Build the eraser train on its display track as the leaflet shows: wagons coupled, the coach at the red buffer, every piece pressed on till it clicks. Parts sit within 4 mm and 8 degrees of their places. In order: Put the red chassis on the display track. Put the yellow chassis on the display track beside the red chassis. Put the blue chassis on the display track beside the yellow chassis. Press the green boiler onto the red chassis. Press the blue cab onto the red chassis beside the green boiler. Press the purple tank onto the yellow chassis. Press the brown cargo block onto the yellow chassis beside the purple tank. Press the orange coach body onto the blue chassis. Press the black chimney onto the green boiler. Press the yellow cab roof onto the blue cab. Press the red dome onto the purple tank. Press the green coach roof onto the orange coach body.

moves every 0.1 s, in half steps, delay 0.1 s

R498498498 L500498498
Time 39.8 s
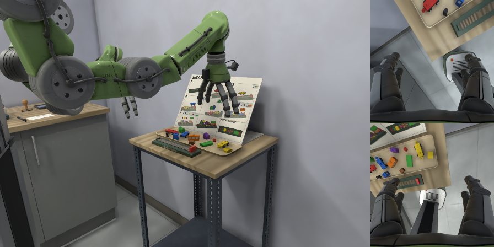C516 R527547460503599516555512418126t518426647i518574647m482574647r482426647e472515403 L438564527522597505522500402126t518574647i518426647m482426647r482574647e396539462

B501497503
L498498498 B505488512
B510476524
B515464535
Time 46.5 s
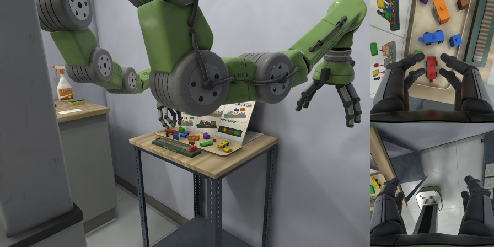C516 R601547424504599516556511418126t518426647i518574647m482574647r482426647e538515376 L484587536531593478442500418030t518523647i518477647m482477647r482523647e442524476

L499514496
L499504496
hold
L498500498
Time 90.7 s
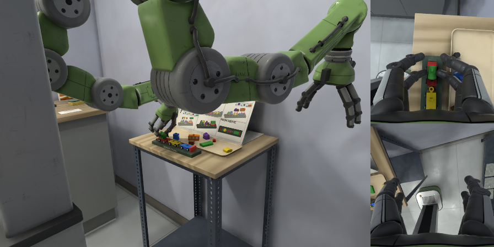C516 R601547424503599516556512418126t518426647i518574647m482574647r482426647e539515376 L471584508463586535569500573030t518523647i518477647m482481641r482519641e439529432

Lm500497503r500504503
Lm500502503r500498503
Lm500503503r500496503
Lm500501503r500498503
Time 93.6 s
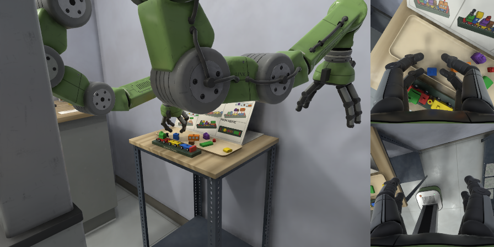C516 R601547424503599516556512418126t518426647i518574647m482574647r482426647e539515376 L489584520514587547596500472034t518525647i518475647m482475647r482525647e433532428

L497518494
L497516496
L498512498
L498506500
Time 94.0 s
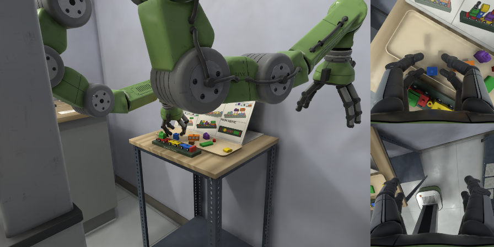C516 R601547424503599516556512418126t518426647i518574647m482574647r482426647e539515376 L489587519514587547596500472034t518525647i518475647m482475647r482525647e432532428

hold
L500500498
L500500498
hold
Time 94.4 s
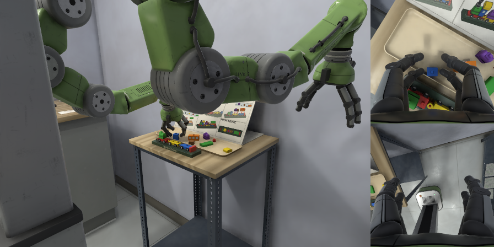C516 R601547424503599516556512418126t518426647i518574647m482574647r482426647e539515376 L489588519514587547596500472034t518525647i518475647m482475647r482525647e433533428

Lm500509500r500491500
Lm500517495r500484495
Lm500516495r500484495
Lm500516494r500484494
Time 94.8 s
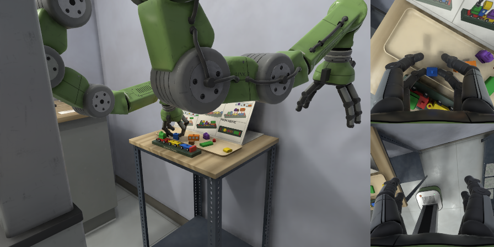C516 R601547424503599516556512418126t518426647i518574647m482574647r482426647e539515376 L489588519514587547596500472034t518525647i518475647m482482646r482518645e433533428

Lm500516494r500484494
hold
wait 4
L498486498
L498472498500498500500
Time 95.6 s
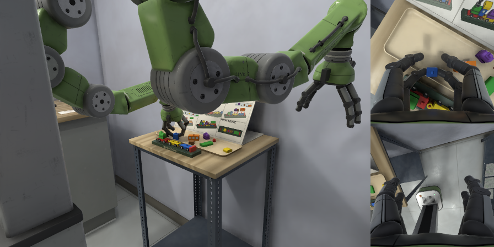C516 R601547424503599516556512418126t518426647i518574647m482574647r482426647e539515376 L489587519514587547596500472034t518525647i518475647m482483645r482517645e432533428

L495454495500494500500
L492444489500484502500
L487452480500462500500
L481470469500442500500
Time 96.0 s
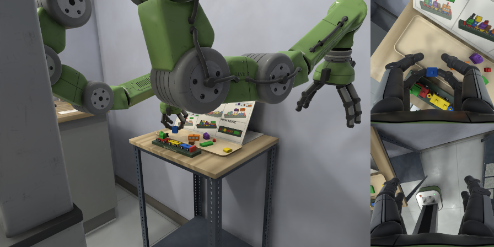C516 R601547424503599516556512418126t518426647i518574647m482574647r482426647e539515376 L487578517507587549599500486034t518525647i518475647m482483645r482517645e433530427

L476486463500434500500
L474494466500430500500
L474498466498430500500
L476498465498432500500
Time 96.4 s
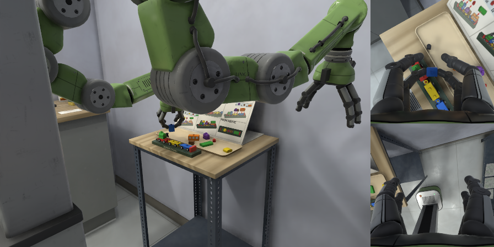C516 R601547424503599516556512418126t518426647i518574647m482574647r482426647e539515376 L481576510484587547594499534034t518525647i518475647m482483645r482517645e435529428

L477500469500436500500
L480504473500442502500
L484512478498458502500
L490516485498474500500
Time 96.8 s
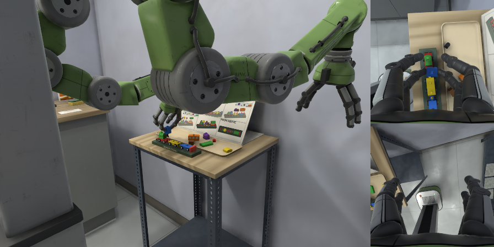C516 R601547424503599516556512418126t518426647i518574647m482574647r482426647e539515376 L477577504467587537573499568034t518525647i518475647m482483645r482517645e439527430

L493516493
L496510499500496500500
L498506498
L498504498
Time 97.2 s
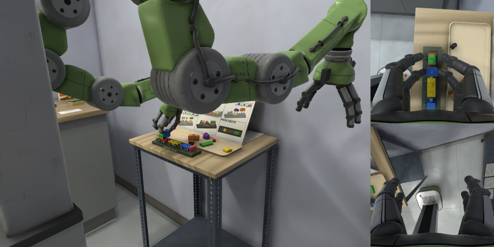C516 R601547424503599516556512418126t518426647i518574647m482574647r482426647e539515376 L476579503465587534569499572034t518525647i518475647m482483645r482517645e440528431

hold
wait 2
L496500501
L494500503500500498500
L494502503
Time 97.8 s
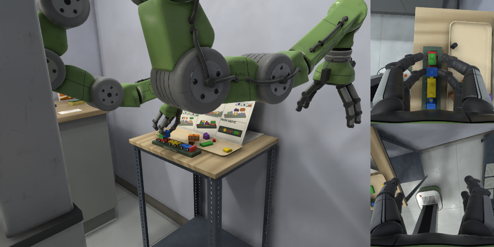C516 R601547424503599516556512418126t518426647i518574647m482574647r482426647e539515376 L476580503465587534569499572034t518525647i518475647m482483645r482517645e439528431

L496504501
L498506500
L498506500
L498506498
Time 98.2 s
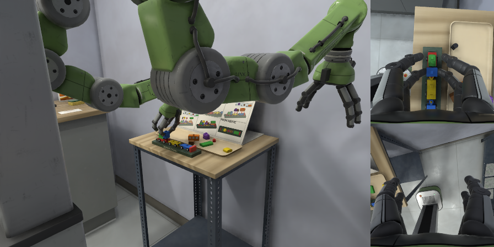C516 R601547424503599516556512418126t518426647i518574647m482574647r482426647e539515376 L476581504465587534569499572034t518525647i518475647m482483645r482517645e439529431

L498506498
L498506498
L498506500
L498508498
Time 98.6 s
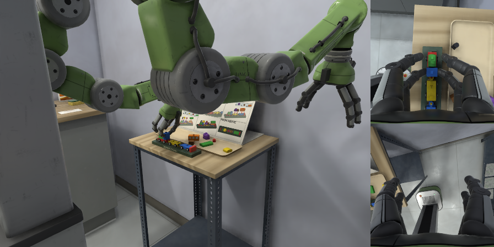C516 R601547424503599516556512418126t518426647i518574647m482574647r482426647e539515376 L476582504465587534569499572034t518525647i518475647m482483645r482517645e439530431

L498508498
L498508498
hold
hold
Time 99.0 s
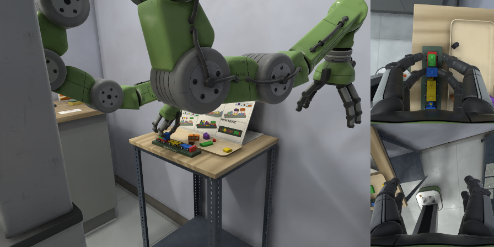C516 R601547424503599516556512418126t518426647i518574647m482574647r482426647e539515376 L476583503466587534569499572034t518525647i518475647m482483645r482517645e439530431

Lm500490500r500509500
Lm500491499r500508499
Lm500491499r500507498
L498500500m500494500r500507500
Lm500499502r500503502
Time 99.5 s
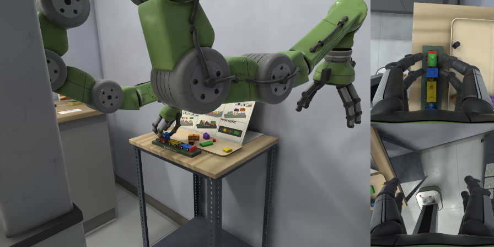C516 R601547424503599516556512418126t518426647i518574647m482574647r482426647e539515376 L476584504465587534569499572034t518525647i518475647m482474644r482524643e439530431

Lm500502502r500500503
hold
hold
hold
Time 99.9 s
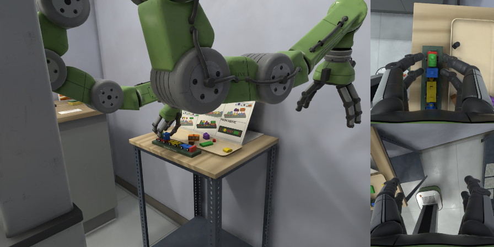C516 R601547424503599516556512418126t518426647i518574647m482574647r482426647e539515376 L476584503465587534569499572034t518525647i518475647m482475646r482525646e439530431

L498486500t500498500i500502500m500502500r500498500
L500472500500502500500t500496499i500506499m500505499r500495499
L513458504500504500500t500498500i500502500m500501500r500498500
L532454509500508500500t500496499i500507499m500506499r500494499
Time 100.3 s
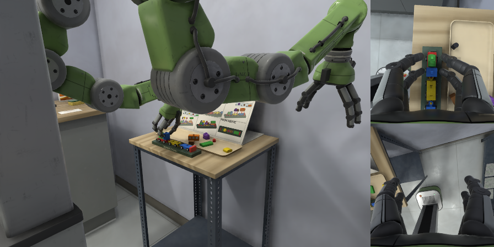C516 R601547424503599516556512418126t518426647i518574647m482574647r482426647e539515376 L476580504466587534570499572028t518522646i518478646m482478646r482522646e440528431

L562466521500512502500t500501501i500498501m500499501r500501501
L587486529500518502500
L598496533502520502500
L600498531504520499500t500501500i500498500
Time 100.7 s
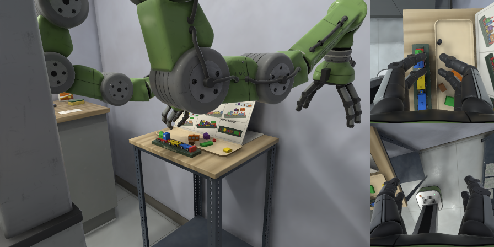C516 R601547424503599516556512418126t518426647i518574647m482574647r482426647e539515376 L491574509468587538577500564028t518523647i518478647m482478647r482522647e452525439

L598498531504522499500
L596498532504522499500
L587506527502520500500
L574514523502516500500
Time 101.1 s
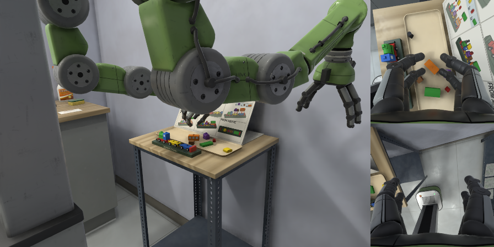C516 R601547424503599516556512418126t518426647i518574647m482574647r482426647e539515376 L512574516473585544585500552030t518523647i518477647m482477647r482523647e467520446

L545528513502510500500
L515536506502506498500
L500530500
L496516499
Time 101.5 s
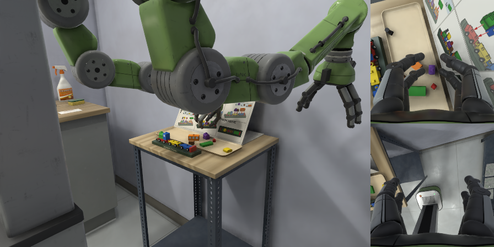C516 R601547424503599516556512418126t518426647i518574647m482574647r482426647e539515376 L521581519475585546588501547030t518523647i518477647m482477647r482523647e471521448

hold
L498502498
L498500500
hold
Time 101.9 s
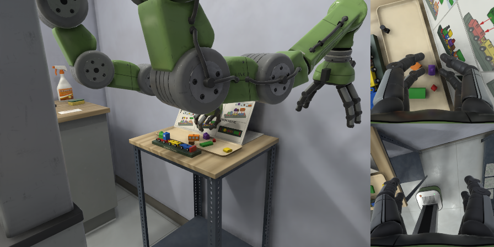C516 R601547424503599516556512418126t518426647i518574647m482574647r482426647e539515376 L521582519475585546588500547030t518523647i518477647m482477647r482523647e471521448

hold
hold
hold
hold
L496510499502500500500
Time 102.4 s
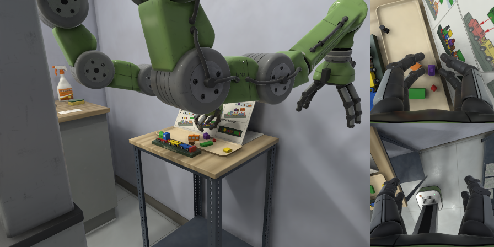C516 R601547424503599516556512418126t518426647i518574647m482574647r482426647e539515376 L521582519476585546589500547030t518523647i518477647m482477647r482523647e471521448

L496520499
L496524499
L496522499
L496516499
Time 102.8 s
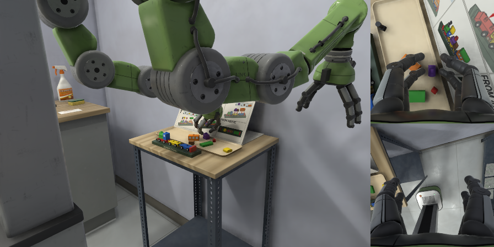C516 R601547424503599516556512418126t518426647i518574647m482574647r482426647e539515376 L520587519475585547589500547030t518523647i518477647m482477647r482523647e471523448

L498508500
hold
L498500498
hold
hold
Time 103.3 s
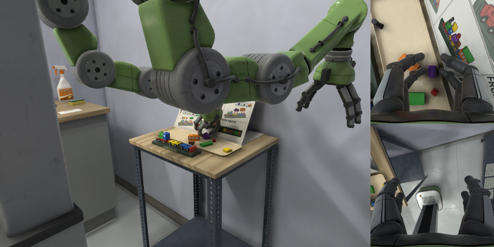C516 R601547424503599516556512418126t518426647i518574647m482574647r482426647e539515376 L520588519476585547588500547030t518523647i518477647m482477647r482523647e471523448

Lm500509500r500491500
Lm500516495r500484495
Lm500516494r500484494
Lm500516493r500484493
Lm500516493r500484493
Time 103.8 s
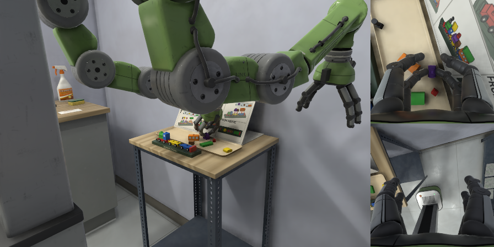C516 R601547424503599516556512418126t518426647i518574647m482574647r482426647e539515376 L520588519476585547588500547030t518523647i518477647m482487645r482514645e471523448

hold
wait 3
L496484499
L493470497
L480456487500494498500
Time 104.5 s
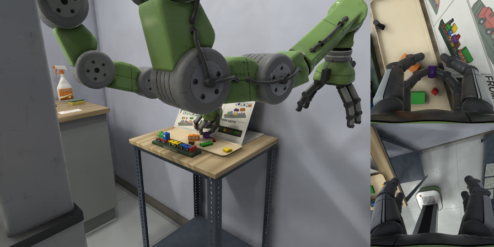C516 R601547424503599516556512418126t518426647i518574647m482574647r482426647e539515376 L520585519476585547589499546030t518523647i518477647m482487645r482514645e470523447

L458454476500490500500
L433462462500484500500
L413478449498478500500
L404490442498476502500
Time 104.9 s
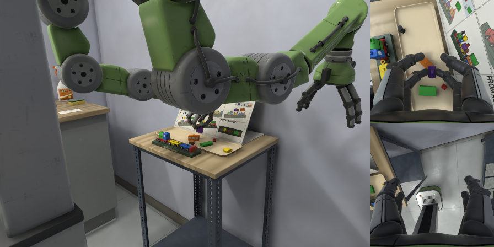C516 R601547424503599516556512418126t518426647i518574647m482574647r482426647e539515376 L508578511472585544583498556030t518523647i518477647m482487645r482514645e460525441

L404498444498476502500
L413500447498476502500
L422502453498478502500
L438504463498482502500
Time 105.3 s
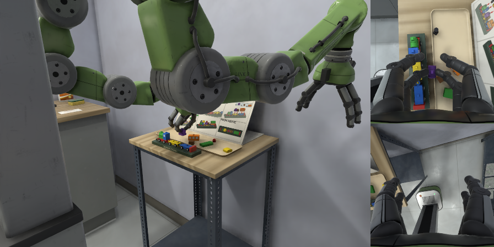C516 R601547424503599516556512418126t518426647i518574647m482574647r482426647e539515376 L489577500466586539573499568030t518523647i518477647m482487645r482514645e446528432

L456506475498488502500
L474508486
L489510494500496502500
hold
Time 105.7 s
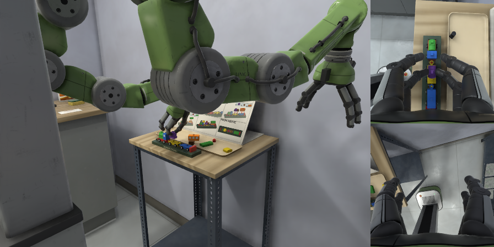C516 R601547424503599516556512418126t518426647i518574647m482574647r482426647e539515376 L483579496463585536569499572030t518523647i518477647m482487645r482514645e442529430

L500502500
hold
L498500498
hold
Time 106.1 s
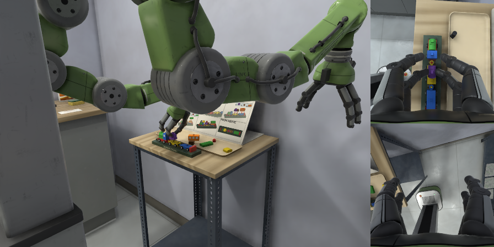C516 R601547424503599516556512418126t518426647i518574647m482574647r482426647e539515376 L483580496463585536569500572030t518523647i518477647m482487645r482514645e443529430

hold
L498502500
L498506500498500498500
L498508498
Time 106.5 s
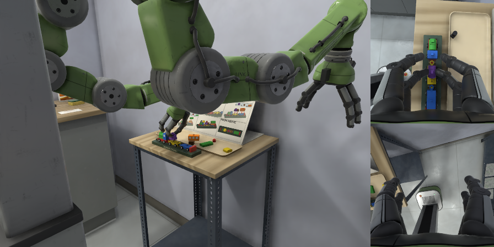C516 R601547424503599516556512418126t518426647i518574647m482574647r482426647e539515376 L483580496463585536569500572030t518523647i518477647m482487645r482514645e443529430

L496506499
L498506498
L498508498
L498508498
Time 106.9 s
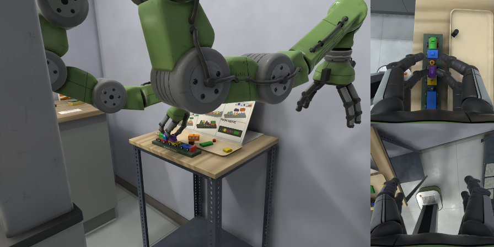C516 R601547424503599516556512418126t518426647i518574647m482574647r482426647e539515376 L483582496463586535569500572030t518523647i518477647m482487645r482514645e442530430

L498506498
L498508498
L498510498
hold
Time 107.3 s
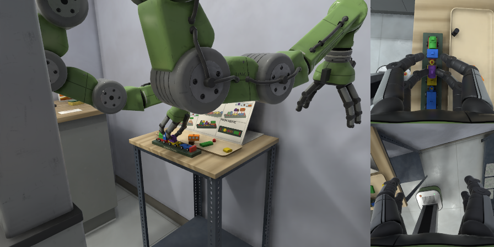C516 R601547424503599516556512418126t518426647i518574647m482574647r482426647e539515376 L483583496463586536569499572030t518523647i518477647m482486645r482514645e442530430

hold
hold
Lm500492499r500508499
Lm500493498r500507498
Lm500493498r500507498
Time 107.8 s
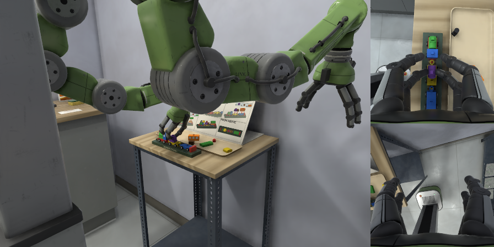C516 R601547424503599516556512418126t518426647i518574647m482574647r482426647e539515376 L483584496463586535569500572030t518523647i518477647m482483643r482518643e442531430

Lm500490500r500509499
Lm500495502r500506502
Lm500498503r500502503
Lm500502503r500498503
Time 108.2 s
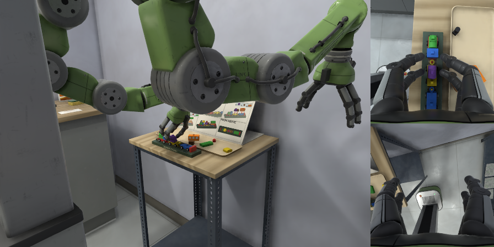C516 R601547424503599516556512418126t518426647i518574647m482574647r482426647e539515376 L483584496463586535569500572030t518523647i518477647m482475644r482525644e442531430

Lm500502502r500498502
hold
hold
hold
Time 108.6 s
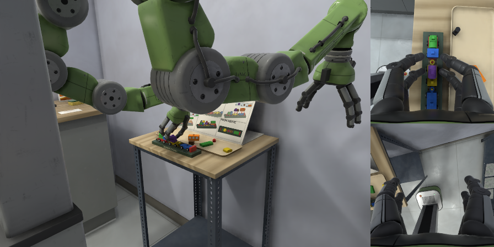C516 R601547424503599516556512418126t518426647i518574647m482574647r482426647e539515376 L483584496463586535569500572030t518523647i518477647m482477646r482523646e442531430

hold
L498488500500502500500t500501500i500499500m500499500r500501500
L500476500500504500500
L509466503496516499500
L521464505491532497500
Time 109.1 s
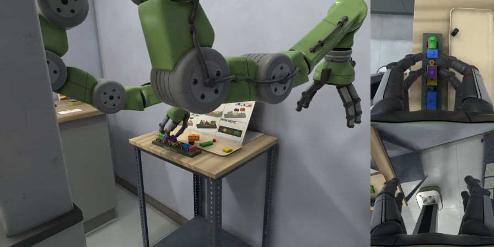C516 R601547424503599516556512418126t518426647i518574647m482574647r482426647e539515376 L484581496464586536571500570032t518524647i518476647m482476646r482524646e442529430

L532472509491548495500
L536484511491558495500
L540490510493562495500
L540496510497564494500
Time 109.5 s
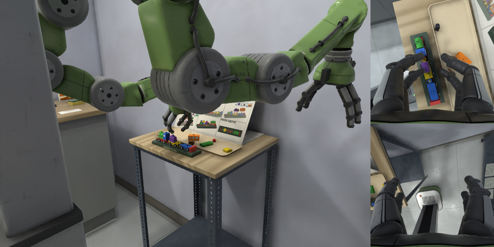C516 R601547424503599516556512418126t518426647i518574647m482574647r482426647e539515376 L491576499481589540592502540032t518524647i518476647m482476646r482524646e440529429

L540502510501562496500
L540504510506562497500
L536510511508558497500
L530518510508550497500
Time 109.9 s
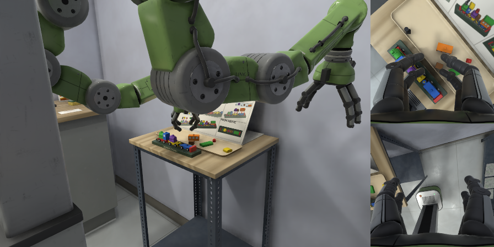C516 R601547424503599516556512418126t518426647i518574647m482574647r482426647e539515376 L501576501502589545600500495032t518524647i518476647m482476646r482524646e437531427

L521526505506534497500
L510532500504518497500
L502524500504508499500
L500514500
